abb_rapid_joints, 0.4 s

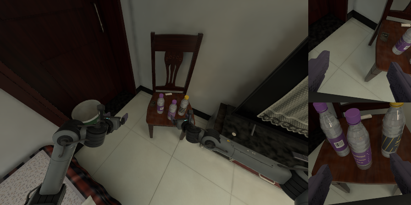R joints 55 49 -78 107 -12 -52 -92, 626 -172 671, 84 11 -54, 13 -99 0, 94. L joints 28 29 -13 122 -84 -68 -73, 565 209 778, 81 -6 -59, -7 -100 1, 94. Torso joints 154. Base. Head 0 50. Camera 237 0 1283, 64 0 -76, 0 -100 0
T_ROB_R: MoveAbsJ [54.7,48.7,-77.9,107.0,-12.1,-51.7,-91.6], vmax, fine, tool0;
T_ROB_R: g_MoveTo 94.0;
T_ROB_L: MoveAbsJ [28.3,28.6,-13.0,122.1,-83.6,-67.9,-73.3], vmax, fine, tool0;
T_ROB_L: g_MoveTo 93.8;
Set_torso [153.8];
Set_base [0.0,0.0,0.0];
Set_head [0.0,49.9];

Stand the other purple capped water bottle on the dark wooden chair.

T_ROB_R: MoveAbsJ [54.2,52.1,-73.8,114.2,-21.2,-54.8,-85.2], vmax, fine, tool0;
T_ROB_L: MoveAbsJ [28.3,28.5,-13.1,122.0,-83.6,-68.0,-73.3], vmax, fine, tool0;
T_ROB_L: g_MoveTo 94.0;
